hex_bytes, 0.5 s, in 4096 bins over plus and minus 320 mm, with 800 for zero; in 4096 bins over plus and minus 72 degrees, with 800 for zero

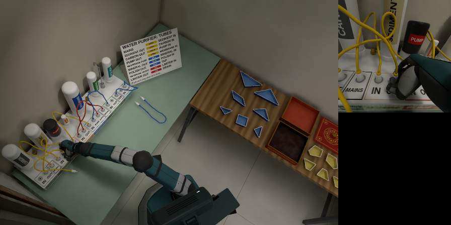R -454 1527 471, -45 84 -29, -58 -3 81, 2, tips 20 35 106, 19 59 109, 6 44 63. Base. Camera 1580, 10 89 45, 99 -11 0

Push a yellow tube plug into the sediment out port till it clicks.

8108027F07FD800807FFF800800800800800800800800800800800800
